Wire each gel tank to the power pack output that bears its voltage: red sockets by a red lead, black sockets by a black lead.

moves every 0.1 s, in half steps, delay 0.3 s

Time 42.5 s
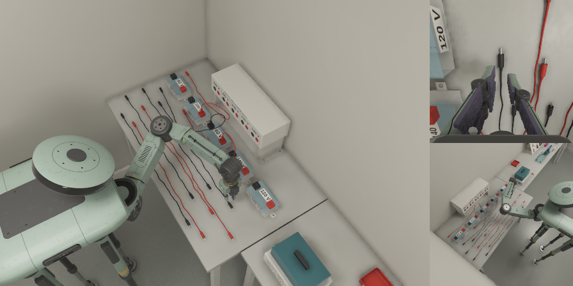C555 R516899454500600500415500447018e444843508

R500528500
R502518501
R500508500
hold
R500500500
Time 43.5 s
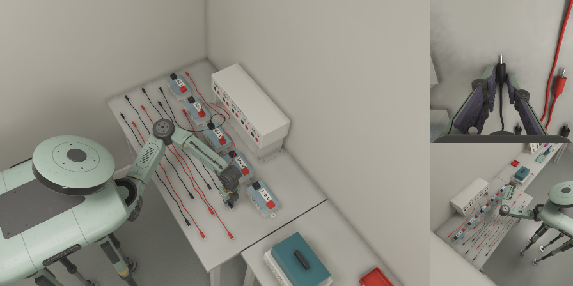C555 R516912454500600501415501447014e444850509

hold
hold
hold
R494476508e489484502
R490448517502502501500e483466500
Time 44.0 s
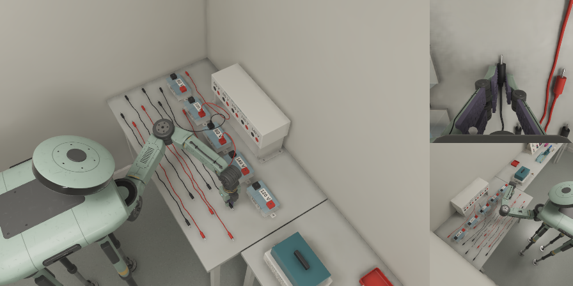C555 R516912454500600500415500447010e444850509

R484424525514518508500
R482414531528536516500
R481414540541550518500
R480422547548556515500e508420466
R481434553552556511500e491424471
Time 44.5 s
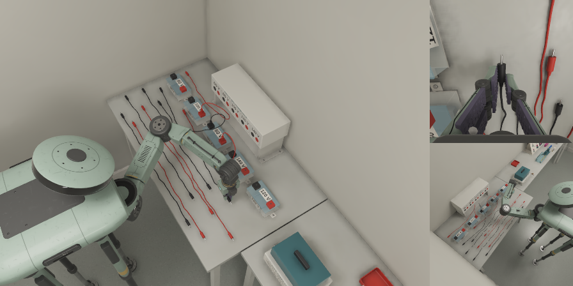C555 R514900458497600507411501455010e442844508

R480442557554556507500e475436480
R482450561554554500500e455448490
R487458565554554495500e438466504
R494464570553556489500e426500523
R503470574549556484500e408522534
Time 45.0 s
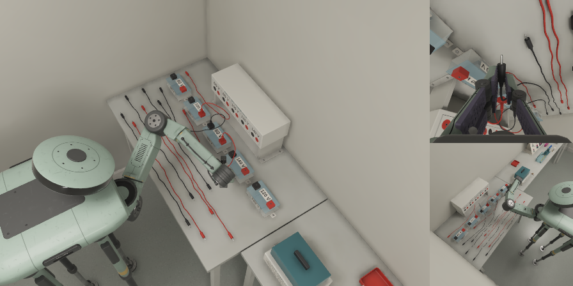C555 R509881472503586552400501505010e441825502

R520478584548556478500e394552544
R536482590546556471500e380588549
R542490592542556466500e364600537
R537500589537556463500
R523514571535556459500
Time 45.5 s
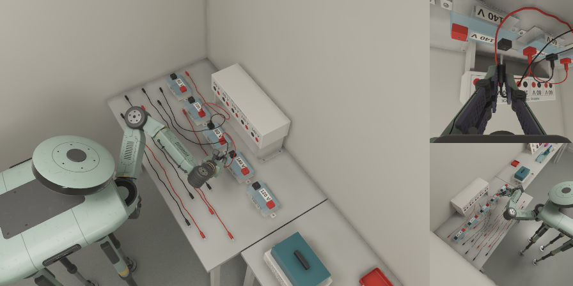C555 R511873493547551572416501555010e419826508

R511528550529554460500
R503548530521542468500
R499558512510526480500
R499556504505514489500
R500542503
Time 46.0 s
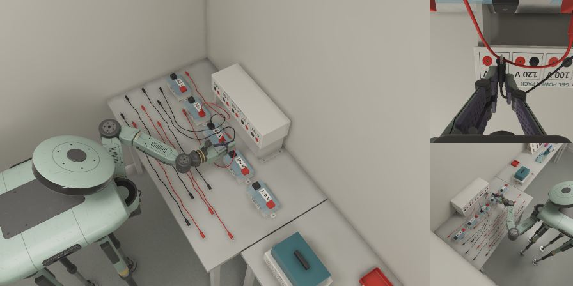C555 R518876512588507548452501588010e382856513

R502522501
hold
hold
hold
R500504500497498500500
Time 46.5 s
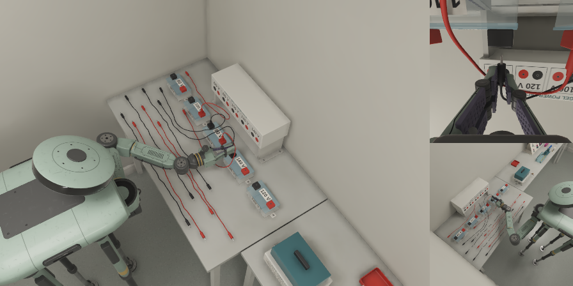C555 R518886512592499540460500592010e374877509

R500508500
R500510500498498499500
R502510501
R500510500
R500512500
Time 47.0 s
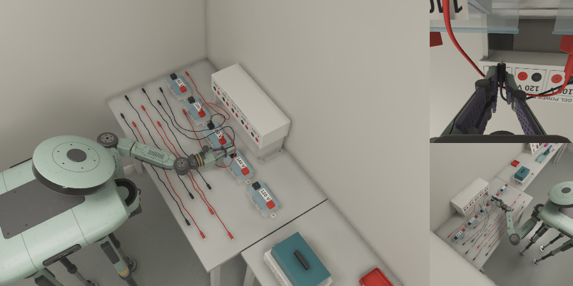C555 R518887512591500541459502591010e375878510

R499514502
R500516500
R500522500
R500528500
R500532500
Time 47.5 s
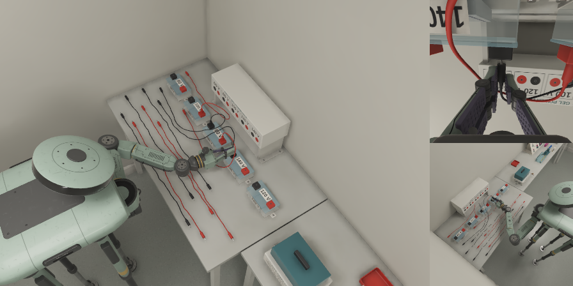C555 R518890512591499541459502591010e375881509

R502530501
R500528503
R500526503
R500520503
R500512503
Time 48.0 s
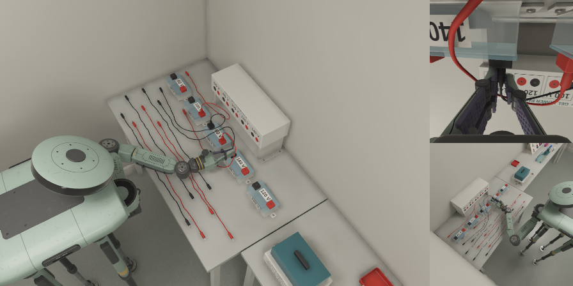C555 R518893512591496541459501591010e374887508

R500504503
R499498502
hold
R500498500
hold
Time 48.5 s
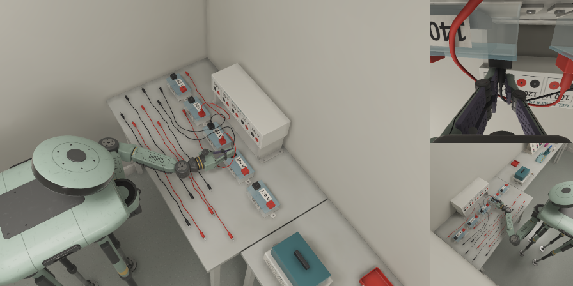C555 R518893512591498541459502591010e374885508

hold
R499498502500500500510
R499498502500500500508
hold
hold
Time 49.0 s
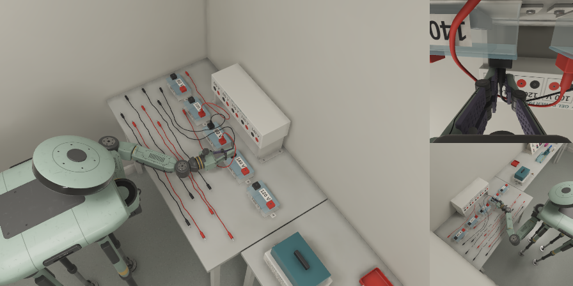C555 R518893512591500541459502591010e375883509

R486496492
R458486479
R448466479496494505500
R463444493492482514500
R485440504484468525500
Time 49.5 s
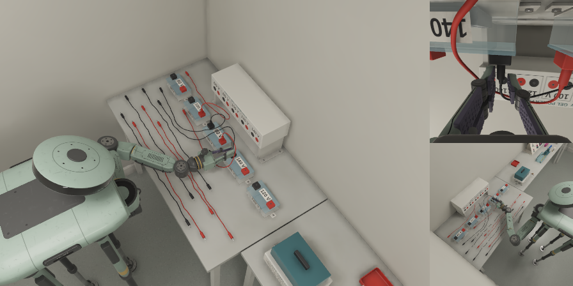C555 R516892511591500541459502591018e373882508

R500450507477456535500
R501460506472448539500
R490464503464444538500
R476464502457440535500
R462470502455440531500
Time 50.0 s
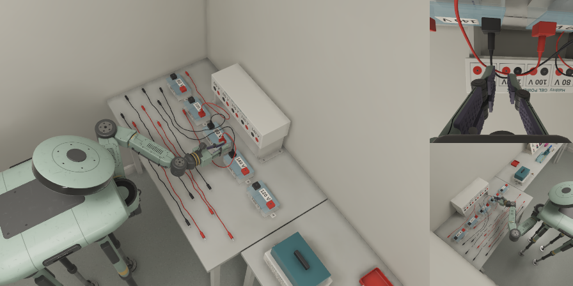C555 R509879511576523561437503578018e378855511

R455476504451440526500
R454482509447440521500
R459488512445440514500e541490498
R464492516446442510500e524474490
R467494518445440504500e512482494
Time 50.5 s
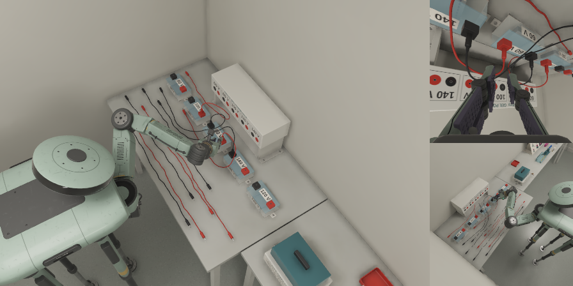C555 R500871512526567569406502533018e403835512

R469496519445440497500e498496499
R470500520445440490500e481500499
R470500520447442484500e469510502
R473498520455440480500e462524507
R471500523472434484500e462520504
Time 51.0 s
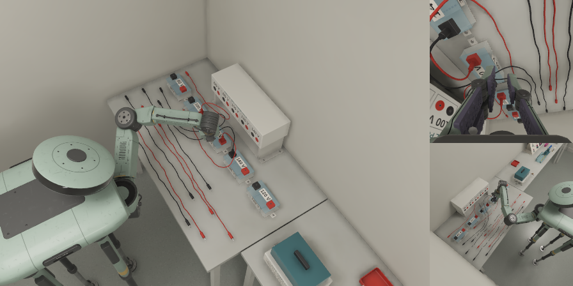C555 R491870517494595531402501479018e408832511

R467500528485426489500e461504496
R465500531495422496500e460492491
R463500530500422500500e468484489
R465500531500420500500e467484488
R464500533500420500500e468484486
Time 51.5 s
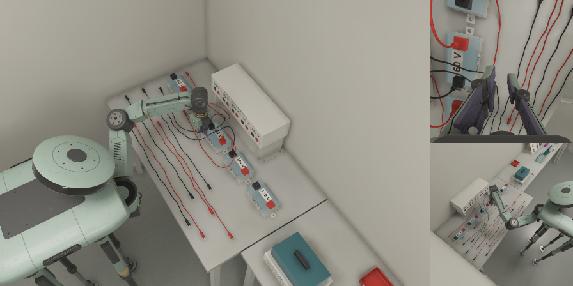C555 R483870524500600500434500425018e398835511

R464498533502422501500e473492490
R463500530502420501500
R463500530500420500500
R463498530500422500500
R464498533500420500500e476482485
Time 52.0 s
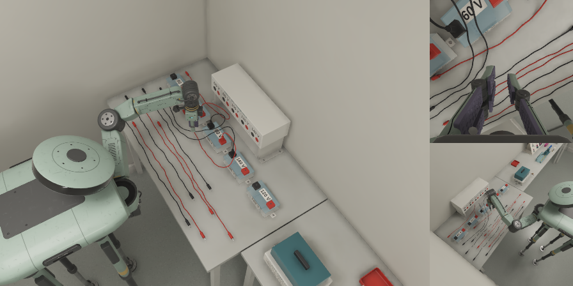C555 R473869532500600500502500400018e390831509

R464500533500420500500e479476482
R462500532500420500500e479500492
R462498532502422501500e481514499
R460500535502420501500e482504494
R460500535500422500500
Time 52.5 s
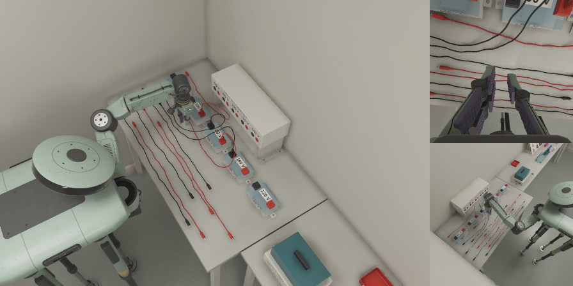C555 R463869541500600500569500428018e383828505

R457500535500420500500
R458500537500422500500
R456498540500420500500e486510499
R456498537500424500500e486520505
R458500534502432501500
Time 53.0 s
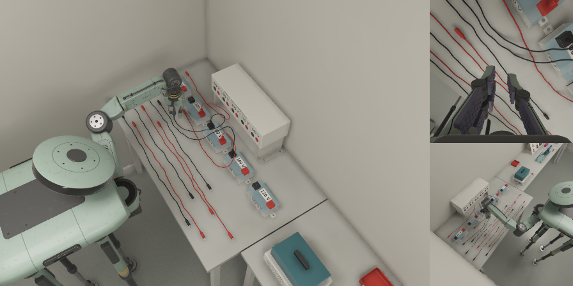C555 R452869551500600500600500494018e378828504

R468500526502450501500
R485500514500476500500
R496500505500494500500
hold
hold
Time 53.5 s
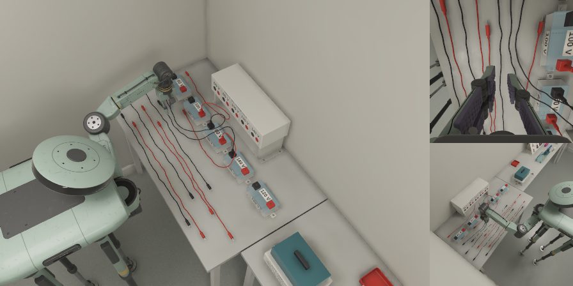C555 R442869559500600500586500550018e375830503

hold
Re498518506
hold
hold
hold
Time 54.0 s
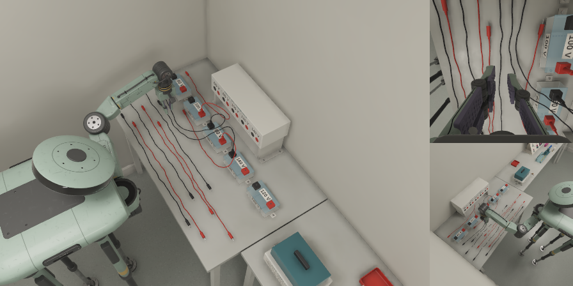C555 R442869560500600500586500551018e375830503

hold
B501503500
B503508500
B506513500
B508519500
B510524500
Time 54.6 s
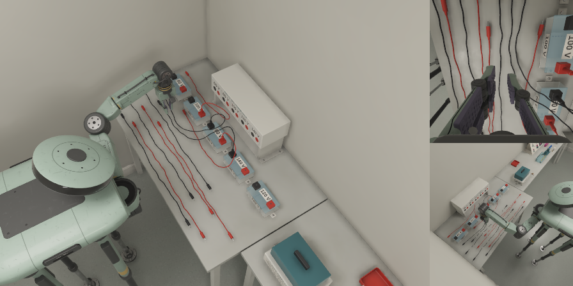C555 R442869560500600500586500551018e375833505

B512528500
B514531500
B515535500
B516538500
B517541501
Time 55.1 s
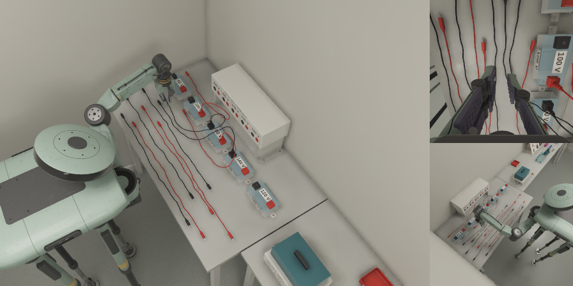C555 R440869573500600500586500551018e373833516

B519542501
B519543500
B519543500
B518542500
B517541500
